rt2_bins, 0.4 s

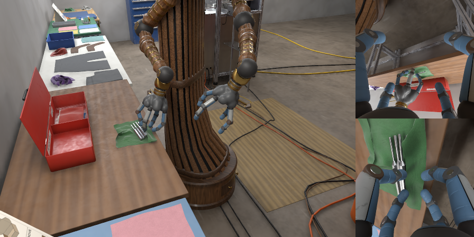R -36 -572 881, -24 -32 -92, 96 9 -28, 49, tips 0 -36 177, 32 0 177, 0 33 176, -33 0 176. L 272 -496 973, -49 -15 -86, 79 -50 -36, 160, tips 0 89 179, 90 0 179, 0 -90 179, -90 0 179. Base. Camera 654 -1505 1599, -42 75 -51, 88 47 -3

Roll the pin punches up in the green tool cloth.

0 125 125 129 124 132 128 179 128 128 128 128 128 128 128 128 128 128 128 128 128 128 128 128 128 128 47 128 128 128 128 128 128 128 128 128 128 128 128 128 128 128
